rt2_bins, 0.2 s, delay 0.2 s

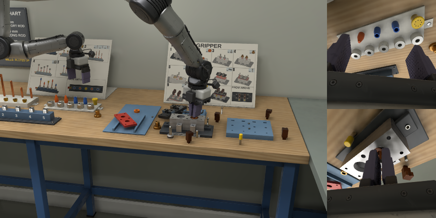R 294 -601 77, -1 6 -100, -1 -100 -6, 7. L 200 -11 125, 0 0 -100, 0 -100 0, 94. Base. Camera -745 -1335 573, 71 61 -36, 65 -76 0

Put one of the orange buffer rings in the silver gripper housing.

0 128 127 128 141 128 128 255 128 128 128 128 128 128 0 128 128 128
